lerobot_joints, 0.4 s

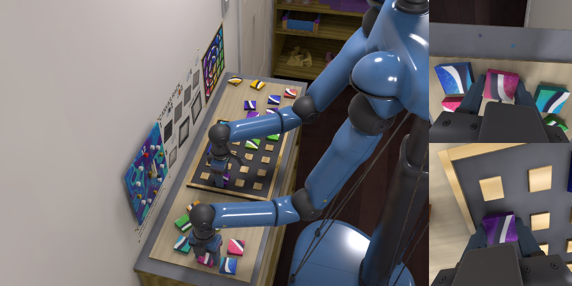R joints -35 33 62 0 -95 35, 528 102 35, 1 0 -100, 0 -100 0, 52. L joints 28 16 87 0 -103 55, 480 424 23, 0 0 -100, 99 -13 0, 53. Torso joints 737. Base. Camera 162 1114 1299, 25 -66 -71, -95 -30 -6
{"right_j1.pos": -35.4, "right_j2.pos": 33.0, "right_j3.pos": 62.3, "right_j4.pos": -0.1, "right_j5.pos": -94.9, "right_j6.pos": 35.2, "right_grip.pos": 55, "left_j1.pos": 27.6, "left_j2.pos": 15.8, "left_j3.pos": 87.0, "left_j4.pos": 0.1, "left_j5.pos": -103.1, "left_j6.pos": 55.0, "left_grip.pos": 57, "t1.pos": 736.6, "forward.pos": 0.0, "left.pos": 0.0, "turn_left.pos": 0.0}

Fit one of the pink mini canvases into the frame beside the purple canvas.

{"right_j1.pos": -35.4, "right_j2.pos": 32.9, "right_j3.pos": 62.6, "right_j4.pos": -0.1, "right_j5.pos": -95.2, "right_j6.pos": 35.2, "right_grip.pos": 70, "left_j1.pos": 27.6, "left_j2.pos": 15.9, "left_j3.pos": 87.4, "left_j4.pos": 0.1, "left_j5.pos": -103.5, "left_j6.pos": 55.0, "left_grip.pos": 49, "t1.pos": 736.7, "forward.pos": 0.0, "left.pos": 0.1, "turn_left.pos": 0.0}
